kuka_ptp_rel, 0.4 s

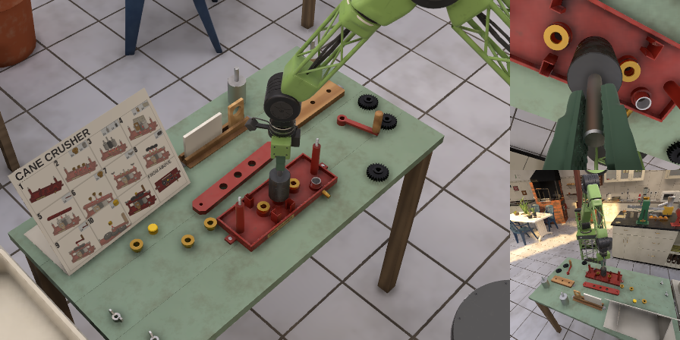R joints -16 42 107 0 31 -2, 804 216 145, 0 0 -100, 32 -95 0, 13. Torso joints 716. Base. Camera 383 1374 1499, 26 -62 -74, -92 -40 1

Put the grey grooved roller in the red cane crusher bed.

PTP_REL {A1 -0.01, A2 0.20, A3 -0.03, A4 -0.03, A5 -0.15, A6 0.02}
GRIP(29.5)
